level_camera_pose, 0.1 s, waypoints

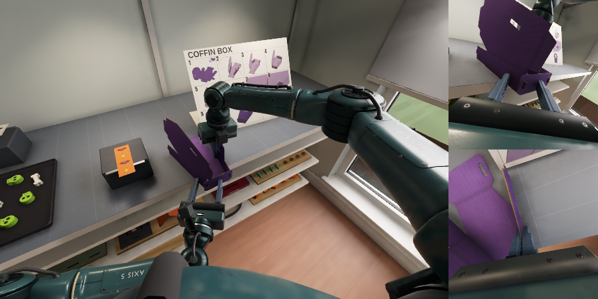R -25 453 464, -5 100 -2, 92 5 39, 1. L -45 449 336, 10 0 100, 100 -2 -10, 57. Base. Head -14 43. Camera 1307, 0 68 73, 100 0 0
R494613366495600498592505539001 L489612334510500600600498490057 B500500500 E500500

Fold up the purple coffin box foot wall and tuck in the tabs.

R494614366494600497591506540000 L488612335508500600600498492056
